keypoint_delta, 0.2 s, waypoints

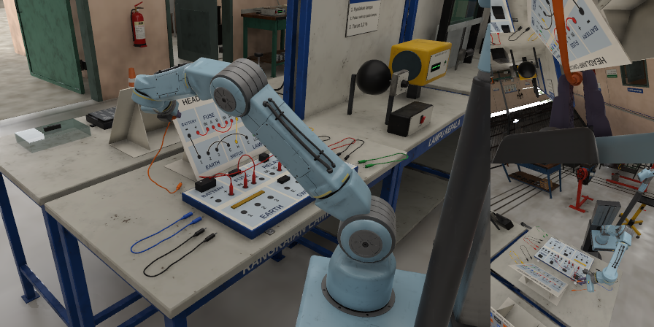R -210 423 1227, 21 60 77, -97 0 26, 11. Base. Camera 666, 0 43 90, 100 0 0

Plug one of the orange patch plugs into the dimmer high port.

R511436494490500503510500497 B500500500
